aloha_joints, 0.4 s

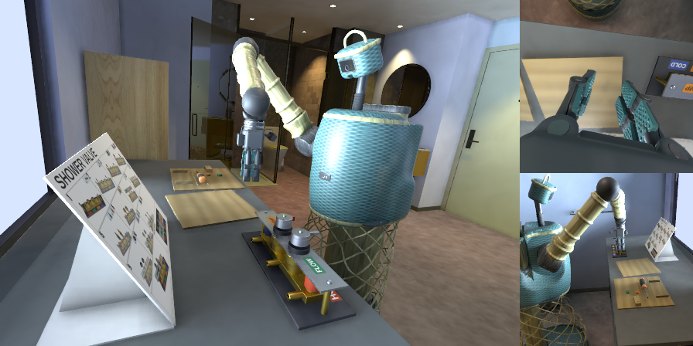R joints 143 21 49 117 -49 -60 92, 591 -3 143, 1 1 -100, 43 90 1, 46. Torso joints 495. Base. Camera 1075 663 364, -60 -76 -25, -80 60 9
[2.487, 0.374, 0.859, 2.044, -0.848, -1.044, 1.601, 0.41, 0.495, 0.000, 0.000, 0.000]

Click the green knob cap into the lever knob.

[2.570, 0.584, 0.735, 2.201, -0.938, -1.060, 1.533, 0.41, 0.495, 0.000, 0.000, 0.000]
